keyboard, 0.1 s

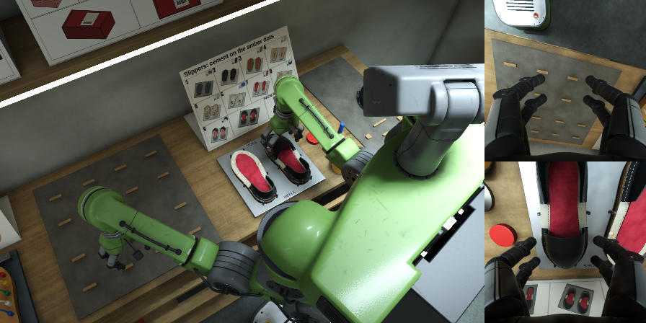R 127 1115 805, -1 100 1, -86 0 -51, 88, tips 19 -52 146, 18 52 147, -18 51 147, -18 -52 147. L -294 1008 379, 0 100 0, -73 0 -68, 62, tips 19 39 147, 18 -39 147, -18 -39 146, -18 39 147. Base. Camera 1192, 0 84 54, 100 0 0

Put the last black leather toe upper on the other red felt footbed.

R> d4 r11 w2 e2
